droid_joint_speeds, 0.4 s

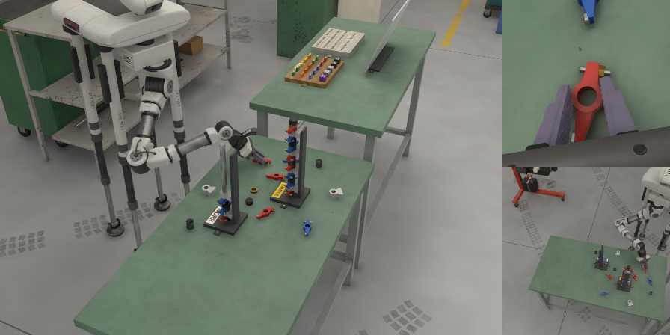R joints 59 61 -93 129 -123 62 11, 680 195 21, 38 59 -71, 84 -54 0, 29. Torso joints 516. Base. Camera 2112 -1123 1354, -61 54 -58, 67 74 -2

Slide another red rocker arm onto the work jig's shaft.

[-0.06, 0.14, 0.30, 0.10, 0.15, 0.18, 0.21, 1.00, 0.000, 0.000, 0.000, 0.000]
